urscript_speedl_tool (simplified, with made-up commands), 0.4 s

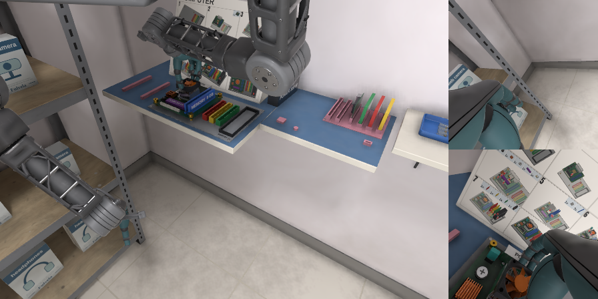R -119 408 838, -1 100 -2, 57 2 82, 51, tips 15 14 125, 24 80 125, 6 80 125, -10 42 56. L -306 732 498, 0 100 -1, 34 -1 -94, 96, tips 15 12 123, 21 -106 124, 4 -106 125, -13 -107 122. Camera 1364, 0 64 77, 100 0 0

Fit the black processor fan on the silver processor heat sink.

right: speedl(in_tool([0.000, 0.001, 0.020, 0.00, 0.00, 0.00]), a=5)
right: rq_move(159)
right: set_thumb([0.000, 0.000, 0.000])
right: set_index([0.000, 0.000, 0.000])
right: set_middle([0.000, 0.000, 0.000])
right: set_ring([0.000, 0.000, 0.000])
left: speedl(in_tool([0.000, 0.000, 0.000, 0.00, 0.00, 0.00]), a=5)
left: rq_move(0)
left: set_thumb([0.000, 0.000, 0.000])
left: set_index([0.000, 0.000, 0.000])
left: set_middle([0.000, 0.000, 0.000])
left: set_ring([0.000, 0.000, 0.000])
